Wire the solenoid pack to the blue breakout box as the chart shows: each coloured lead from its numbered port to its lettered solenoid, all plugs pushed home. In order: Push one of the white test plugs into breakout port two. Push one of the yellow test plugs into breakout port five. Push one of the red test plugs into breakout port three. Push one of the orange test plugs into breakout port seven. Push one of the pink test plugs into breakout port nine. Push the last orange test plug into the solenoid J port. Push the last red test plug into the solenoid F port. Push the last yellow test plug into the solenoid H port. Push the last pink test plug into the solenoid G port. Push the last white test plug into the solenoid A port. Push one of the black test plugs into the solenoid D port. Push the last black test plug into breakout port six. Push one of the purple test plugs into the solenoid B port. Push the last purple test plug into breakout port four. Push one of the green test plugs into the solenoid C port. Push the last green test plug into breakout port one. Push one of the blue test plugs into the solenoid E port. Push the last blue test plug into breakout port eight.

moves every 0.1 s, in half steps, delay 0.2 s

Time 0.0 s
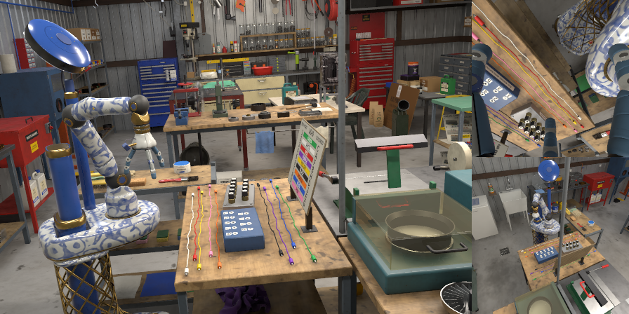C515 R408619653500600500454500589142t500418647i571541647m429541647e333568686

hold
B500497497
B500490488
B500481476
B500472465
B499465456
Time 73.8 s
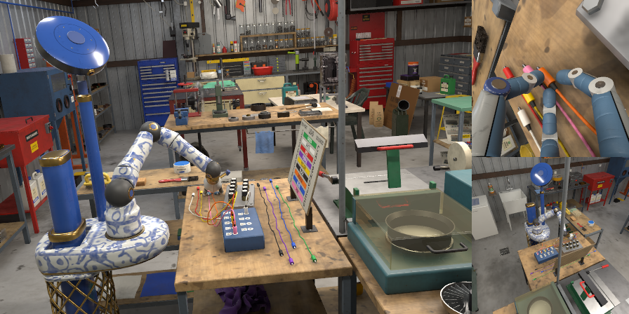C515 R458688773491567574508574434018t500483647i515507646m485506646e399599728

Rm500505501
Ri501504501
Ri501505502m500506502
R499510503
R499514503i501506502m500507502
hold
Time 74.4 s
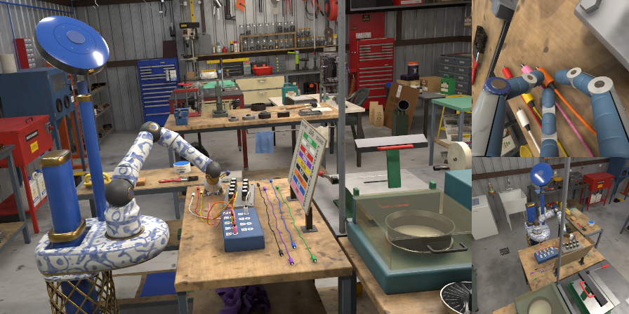C515 R458688773491567574508574434018t500483647i515506646m484506646e399599728

R497512504i501508502m500509502
Ri502509502m500510502
Ri502510502
Ri498502501m510498499
Ri491498501m518493491
Ri482494491m519493489
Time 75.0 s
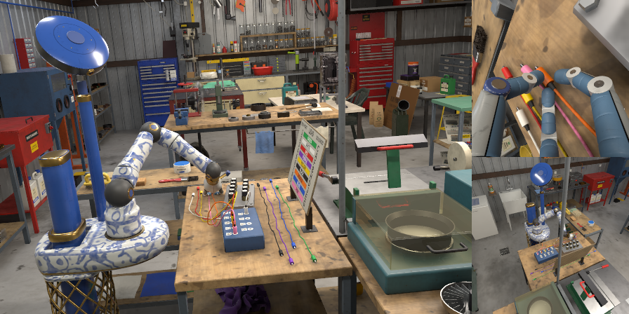C515 R458689773491567574508575434017t500483647i516505646m485505646e399599728

Rm517494489
Rm518496487
Ri488500493m519498487
hold
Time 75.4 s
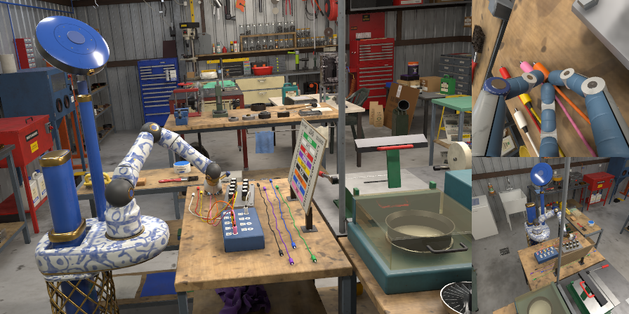C515 R458690773491567574508574434007t500482647i511500644m495499641e399600728

hold
hold
hold
hold
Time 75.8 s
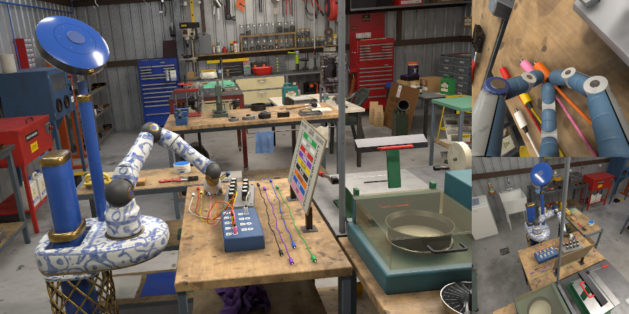C515 R458690773491567574508574434007t500482647i512500643m496500640e399600728

Re497508506
Re488520516
Re483530523
R500494500496498493500e472520520
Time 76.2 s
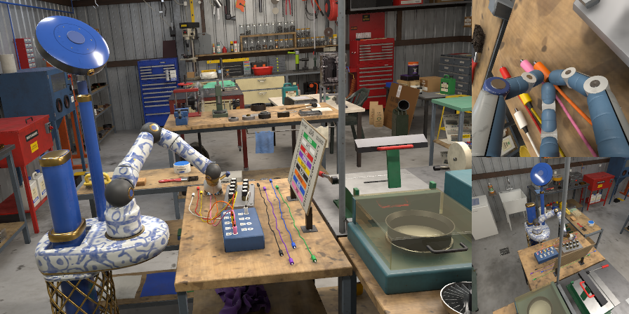C515 R458690773491567574508575434007t500482647i512500643m496500640e398602730

R500484500489494481500
R500470496481488469500
R499462494477484462500
R501454490471480456500
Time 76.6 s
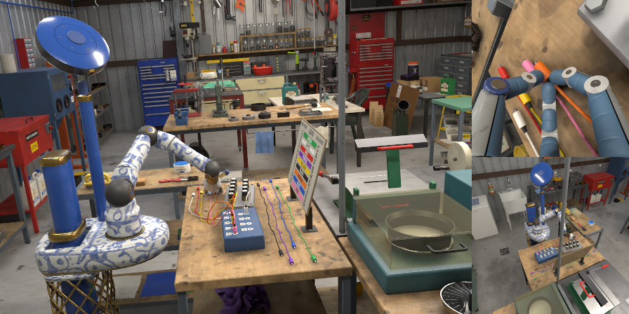C515 R458688773495572570518569430007t500482647i513500644m497500640e389602733

R505446484465478453500
R505438477461476451500
R508436468460474452500
R509434458457472455500
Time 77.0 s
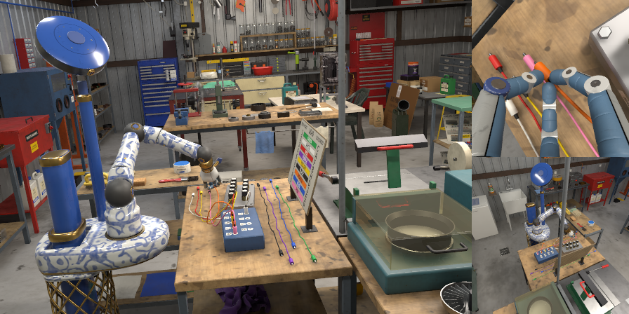C515 R459677769512584552548541422006t500482647i513500644m497500640e372599732

R513432449453472457500e438514500
R515430437453472460500e446518502
R518428426450472464500
R524428416449474466500
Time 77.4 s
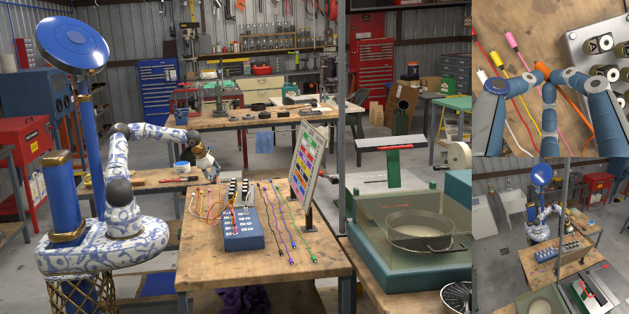C515 R462663759534590529570496429006t500482647i513500644m497500640e359600731

R528430407450476468500
R533436402453478473500
R538444399453480478500
R549470402457484480500
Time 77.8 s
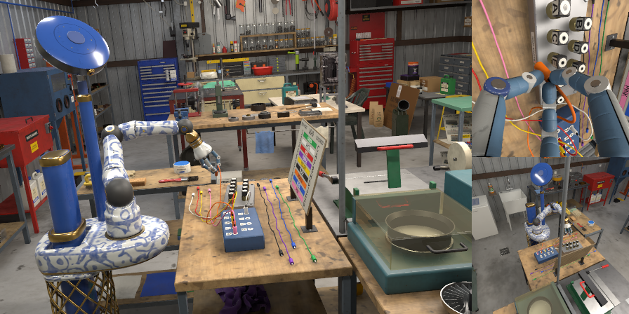C515 R467650742551586508576460449006t500482647i513500644m497500640e354600730

R558502411464488484500
R552534433471492489500
R534560463485496494500
R516564484494498497500
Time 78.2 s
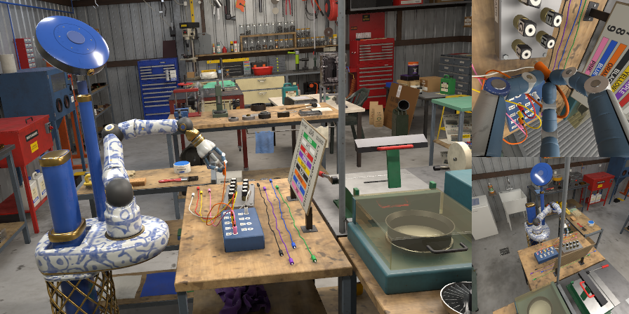C515 R479644719564576489573435476006t500482647i513500644m497500640e359599731

R508554493
R503536496
R499516498
hold
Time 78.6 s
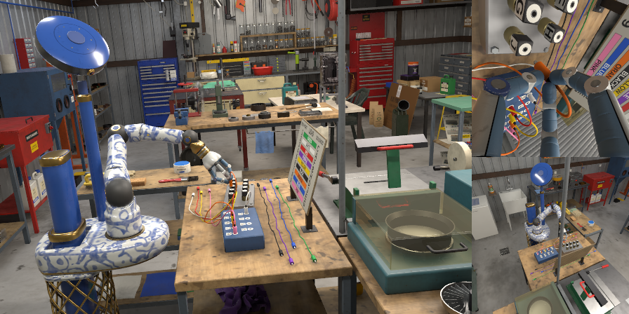C515 R483656716566574486572433481006t500482647i513500644m497500640e361601732

hold
hold
R496506505496500497500
R493512508494500494500
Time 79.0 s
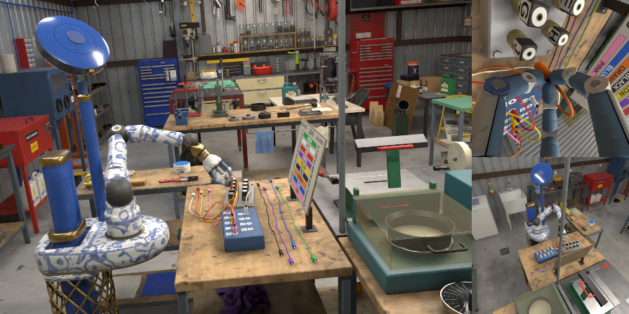C515 R483657716566574486571433481006t500482647i513500644m497500640e361601732

R495512507
R499510503
R500510500
R499510498
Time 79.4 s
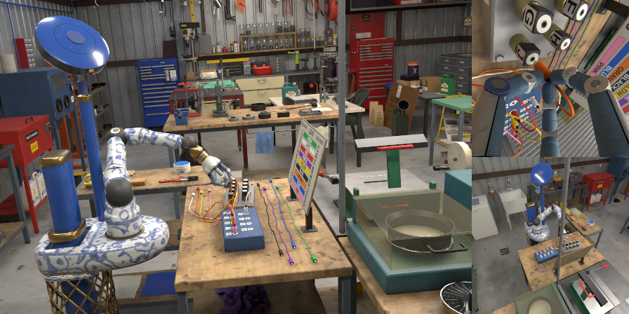C515 R482660717568572485570430482006t500482647i513500644m497500640e359604734

R499508498
R500508500
R500508500
hold
